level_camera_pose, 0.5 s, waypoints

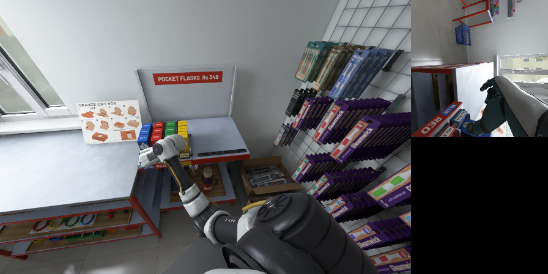R -280 539 439, -40 74 54, -80 0 -60, 55, tips 15 -1 124, 15 94 125, 6 44 74, -10 40 66, -22 39 60. Base. Head -40 40. Camera 674, 0 65 76, 100 0 0
R430635360460574554420500440055t500500500i500500500m500500500r500500500l500500500 B500500500 E500500

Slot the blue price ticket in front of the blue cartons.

done
